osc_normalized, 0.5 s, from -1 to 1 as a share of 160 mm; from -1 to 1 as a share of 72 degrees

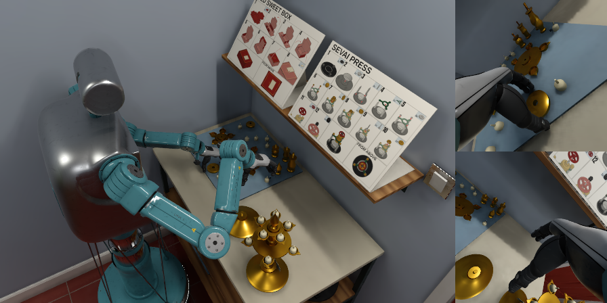R 482 -262 323, 0 0 -100, 100 0 0, 96, tips 15 -12 123, 21 106 124, 4 106 125. L 480 108 26, 0 0 -100, -100 0 0, 74, tips 15 -2 125, 24 -91 126, 7 -92 125. Base. Camera -24 -1003 1347, 33 63 -71, 88 -47 -1

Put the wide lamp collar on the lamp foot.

[0.000, 0.000, 0.000, 0.000, 0.000, 0.000, -1.00, 0.000, 0.000, 0.000, 0.000, 0.000, 0.000, 0.000, 0.000, 0.000, 0.003, 0.002, -0.047, 0.000, 0.000, 0.000, -0.56, 0.000, 0.000, 0.000, 0.000, 0.000, 0.000, -0.003, -0.006, 0.003, 0.000, 0.000, 0.000]
